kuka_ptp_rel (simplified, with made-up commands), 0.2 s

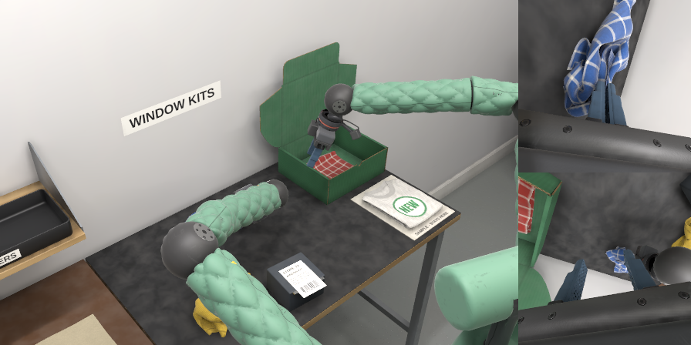R joints -39 137 49 100 125 -63 -4, 807 -228 246, 24 25 -94, -72 70 0, 54. L joints 118 15 -123 94 64 -67 4, 930 -18 65, 72 19 -67, 68 2 73, 2. Torso joints 427. Base. Camera -197 761 1223, 63 -50 -59, -63 -78 -2

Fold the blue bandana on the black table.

R: PTP_REL {A1 0.53, A2 -0.68, A3 -0.17, A4 0.56, A5 -0.10, A6 -0.28, A7 -0.05}
L: PTP_REL {A1 0.05, A2 0.60, A3 0.83, A4 -0.34, A5 1.76, A6 0.37, A7 -1.32}
L: GRIP(0.0)
